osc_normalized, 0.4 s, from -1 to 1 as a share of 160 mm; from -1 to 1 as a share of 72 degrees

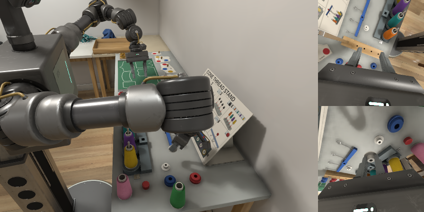R 496 -164 103, -31 28 -91, -67 -74 0, 21. L 439 232 243, 2 -42 -90, -100 -6 0, 52. Base. Camera 291 -661 675, 22 79 -57, 96 -27 1

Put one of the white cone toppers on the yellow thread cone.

[-0.501, 0.059, 0.339, -0.001, 0.002, 0.137, 1.00, 0.000, 0.000, 0.000, 0.000, 0.000, 0.000, 0.05, 0.000, 0.000, 0.000]
